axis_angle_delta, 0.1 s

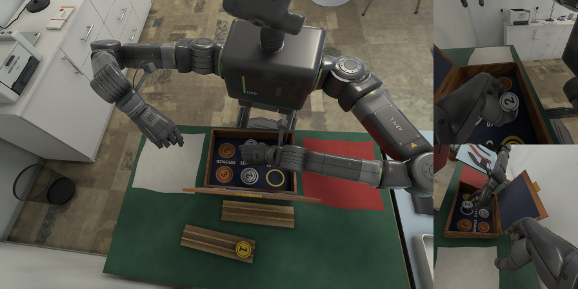R 372 -227 251, 0 0 -100, 32 95 0, 39, tips 15 9 124, 15 84 125, 6 44 74, -10 40 66, -21 39 60. L 254 -6 71, -53 -21 -82, -37 93 1, 28, tips 14 -16 124, 15 -74 126, 6 -45 63, -10 -43 55, -22 -42 51. Base. Camera 606 68 835, -38 -23 -89, -31 94 -11

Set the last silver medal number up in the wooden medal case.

right position: 0.0 0.1 0.0; rotation: -1.00 -0.04 0.02 0.1; gripper: 3.9; thumb: 0.0 0.0 0.0; middle: 0.0 0.0 0.0; ring: 0.0 0.0 0.0; little: 0.1 0.0 -0.1
left position: 0.2 0.0 -1.9; rotation: -0.18 -0.79 0.59 0.3; gripper: 1.3; thumb: 0.1 -1.8 -0.3; index: 0.2 1.8 -0.4; middle: 0.0 0.0 0.1; ring: 0.0 0.1 0.0; little: 0.0 0.0 0.0
base: 0.0 0.0 0.0
